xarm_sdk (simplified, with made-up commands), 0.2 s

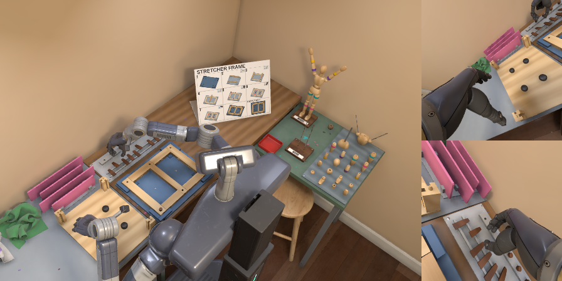R 665 -55 55, -1 0 -100, 88 47 -1, 25, tips 15 27 124, 23 66 125, 7 67 125, -10 40 66, -21 39 59. L 348 321 203, 0 0 -100, -100 0 0, 96, tips 15 12 123, 21 -106 124, 4 -106 125, -13 -107 122, -28 -104 102. Base. Camera -335 659 1571, 37 -54 -76, -76 -64 9
right.set_servo_cartesian([665.4, -54.7, 55.1, -179.6, -0.3, 118.1])
right.set_gripper_position(220)
right.move_thumb(14.9, 26.7, 124.3)
right.move_index(23.4, 66.5, 125.2)
right.move_middle(6.7, 66.6, 125.2)
right.move_ring(-9.8, 40.0, 66.1)
right.move_little(-21.2, 39.4, 59.4)
left.set_servo_cartesian([347.7, 321.3, 202.7, 179.9, -0.1, -90.0])
left.set_gripper_position(850)
left.move_thumb(15.0, 12.0, 123.1)
left.move_index(21.1, -105.7, 124.2)
left.move_middle(4.0, -106.2, 125.3)
left.move_ring(-12.5, -106.9, 121.5)
left.move_little(-28.1, -104.4, 102.2)
base.move(0.0, 0.0, 0.0)

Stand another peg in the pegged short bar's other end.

right.set_servo_cartesian([708.6, -59.4, 50.8, -179.9, 0.0, 112.7])
right.move_thumb(15.0, 25.9, 124.3)
right.move_middle(6.7, 67.4, 125.3)
right.move_ring(-9.9, 39.9, 66.1)
right.move_little(-21.0, 39.5, 59.5)
left.set_servo_cartesian([347.5, 321.3, 202.7, 179.8, -0.1, -90.0])
